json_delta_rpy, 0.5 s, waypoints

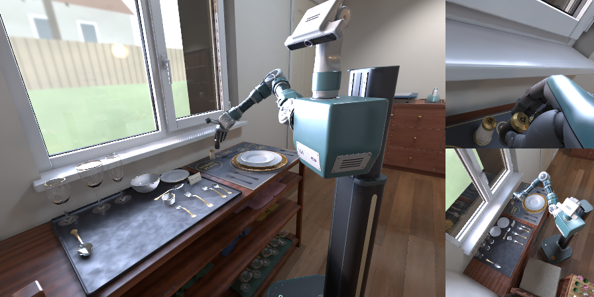R 326 -669 887, 24 -26 -94, -8 -97 25, 21, tips 15 28 124, 21 63 125, 4 64 126, -13 58 122, -28 59 110. Base. Camera 434 586 1245, -11 -95 -31, -99 13 -7

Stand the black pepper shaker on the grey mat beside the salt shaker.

{"arm": {"position": {"x": -6.9, "y": -62.2, "z": -56.7}, "rotation": {"roll": -0.2, "pitch": -0.3, "yaw": -4.2}, "grip": 0.07, "thumb": {"thumb_x": 0.6, "thumb_y": 13.9, "thumb_z": -4.3}, "index": {"index_x": -1.1, "index_y": -6.5, "index_z": -2.1}, "middle": {"middle_x": 0.3, "middle_y": -5.7, "middle_z": -2.2}, "ring": {"ring_x": 0.0, "ring_y": 0.6, "ring_z": 0.0}, "little": {"little_x": 0.1, "little_y": 0.0, "little_z": 0.0}}, "base": {"forward": -0.4, "left": 0.5, "turn_left": -0.1}}
